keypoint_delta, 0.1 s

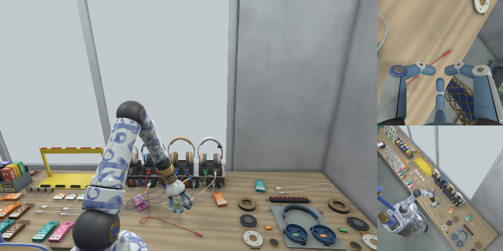R -43 677 743, 39 89 -22, -2 -23 -97, 21, tips 0 -19 133, 16 9 133, -16 9 133. Base. Camera 784, -1 33 94, 100 4 0

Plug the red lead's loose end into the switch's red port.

R515532485503497485497499494t500500500i500500500m500500500 B500500500
